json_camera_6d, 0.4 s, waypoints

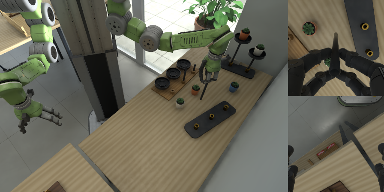R -443 120 795, 2 62 79, 97 -20 13, 126, tips 18 -74 147, 18 74 147, -18 74 147, -18 -74 147. L 315 -85 935, 1 61 79, 23 77 -60, 7, tips 18 10 147, 18 -13 147, -18 -6 145, -18 6 145. Base. Camera 930, -2 -62 -79
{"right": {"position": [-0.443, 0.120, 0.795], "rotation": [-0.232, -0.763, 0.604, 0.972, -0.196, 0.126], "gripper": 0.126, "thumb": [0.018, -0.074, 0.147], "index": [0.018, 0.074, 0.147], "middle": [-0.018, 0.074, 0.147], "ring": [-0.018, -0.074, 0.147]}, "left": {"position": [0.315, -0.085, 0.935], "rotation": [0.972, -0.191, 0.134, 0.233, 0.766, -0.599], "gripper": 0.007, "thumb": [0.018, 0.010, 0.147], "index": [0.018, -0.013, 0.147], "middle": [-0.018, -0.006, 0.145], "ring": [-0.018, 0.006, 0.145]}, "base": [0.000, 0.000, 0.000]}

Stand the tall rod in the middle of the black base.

{"right": {"position": [-0.443, 0.120, 0.795], "rotation": [-0.232, -0.762, 0.604, 0.972, -0.197, 0.126], "gripper": 0.126, "thumb": [0.018, -0.074, 0.147], "index": [0.018, 0.074, 0.147], "middle": [-0.018, 0.074, 0.147], "ring": [-0.018, -0.074, 0.147]}, "left": {"position": [0.343, -0.057, 0.920], "rotation": [0.950, -0.256, 0.176, 0.310, 0.745, -0.590], "gripper": 0.000, "thumb": [0.018, -0.002, 0.142], "index": [0.018, 0.005, 0.140], "middle": [-0.018, 0.006, 0.139], "ring": [-0.018, -0.006, 0.139]}, "base": [0.000, 0.000, 0.000]}
